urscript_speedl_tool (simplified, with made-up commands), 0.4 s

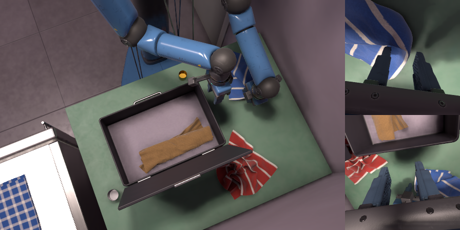R 151 1095 326, 1 99 -16, -38 16 91, 42. L 320 1296 386, -8 98 18, 38 19 -90, 38. Base. Camera 1339, 0 97 22, 100 0 0

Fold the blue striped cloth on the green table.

right: speedl(in_tool([-0.139, 0.019, 0.056, -0.13, -0.07, -0.01]), a=5)
right: rq_move(130)
left: speedl(in_tool([0.013, -0.016, -0.070, -0.13, -0.05, 0.01]), a=5)
left: rq_move(152)
set_base([0.000, 0.000, 0.000])
